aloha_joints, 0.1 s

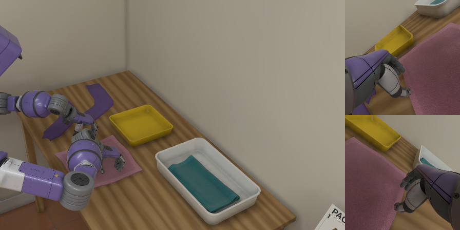R joints 97 41 -86 108 37 -74 74, 549 -103 861, 0 0 -100, 100 0 0, 46, tips 15 16 124, 21 77 126, 4 77 126, -13 78 122. L joints 72 38 -52 109 29 -81 51, 552 134 861, 0 0 -100, -100 3 0, 46, tips 15 -17 124, 21 -77 125, 4 -78 125, -12 -78 122. Torso joints 409. Base. Camera 2 -1292 2022, 48 67 -57, 83 -55 5
[1.253, 0.665, -0.907, 1.902, 0.503, -1.422, 0.895, 0.48, 0.015, -0.017, 0.124, 0.021, -0.077, 0.125, 0.004, -0.078, 0.125, -0.012, -0.078, 0.122, 1.701, 0.708, -1.498, 1.894, 0.642, -1.287, 1.296, 0.48, 0.015, 0.016, 0.124, 0.021, 0.077, 0.126, 0.004, 0.077, 0.126, -0.013, 0.078, 0.122, 0.409, 0.000, 0.000, 0.000]

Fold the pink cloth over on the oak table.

[1.249, 0.648, -0.915, 1.880, 0.489, -1.420, 0.904, 0.48, 0.015, -0.017, 0.124, 0.021, -0.077, 0.125, 0.004, -0.077, 0.125, -0.012, -0.077, 0.121, 1.688, 0.689, -1.500, 1.875, 0.626, -1.290, 1.315, 0.48, 0.015, 0.016, 0.124, 0.021, 0.077, 0.125, 0.004, 0.077, 0.126, -0.013, 0.077, 0.122, 0.410, 0.000, 0.000, 0.000]
